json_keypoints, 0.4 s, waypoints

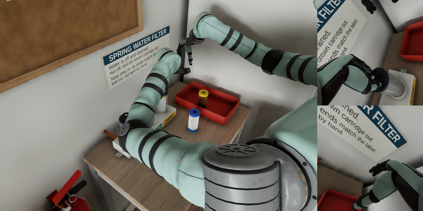R 642 -143 234, 0 0 -100, 100 -4 0, 76, tips 12 -5 104, 18 83 105, 4 83 105. L 588 21 165, 0 1 -100, -97 24 0, 20, tips 18 -23 104, 14 -57 105, 3 -53 105. Base. Camera -13 420 670, 65 -42 -64, -55 -84 -1
{"right": {"points": [641.8, -142.7, 353.5, 593.8, -140.8, 233.6, 689.6, -144.4, 233.5], "thumb": [12.4, -5.2, 104.5], "index": [17.7, 83.4, 105.4], "middle": [3.7, 83.1, 105.3]}, "left": {"points": [588.3, 20.1, 285.1, 568.9, 25.9, 165.2, 607.4, 16.5, 165.1], "thumb": [18.4, -23.1, 103.9], "index": [14.5, -57.0, 105.2], "middle": [3.0, -53.5, 104.5]}, "base": [0.0, 0.0, 0.000]}

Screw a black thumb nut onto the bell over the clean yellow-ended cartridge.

{"right": {"points": [641.6, -144.4, 353.3, 593.6, -142.3, 233.4, 689.5, -145.9, 233.3], "thumb": [12.5, -6.0, 104.3], "index": [17.6, 83.7, 105.3], "middle": [3.7, 83.2, 105.2]}, "left": {"points": [588.0, 19.3, 285.5, 576.7, 23.9, 165.5, 599.5, 14.6, 165.5], "thumb": [10.0, -39.5, 98.5], "index": [17.2, -41.3, 100.6], "middle": [4.0, -48.3, 103.2]}, "base": [-0.1, 0.0, 0.000]}
